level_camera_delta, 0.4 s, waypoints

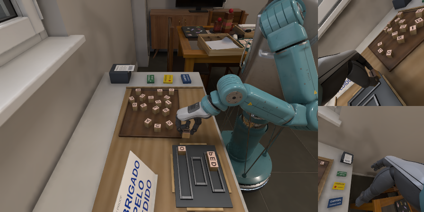R 120 106 926, 0 100 0, -84 0 54, 96, tips 15 -12 123, 21 106 124, 4 106 125. L 93 459 414, 0 100 0, 99 0 -11, 12, tips 15 -26 124, 15 -63 125, 7 -44 66. Base. Camera 555, 0 64 77, 100 1 0

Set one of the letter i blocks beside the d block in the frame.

R501500500500500500500 L562502410500493500488t500491498i501509498m500500497 B499500500
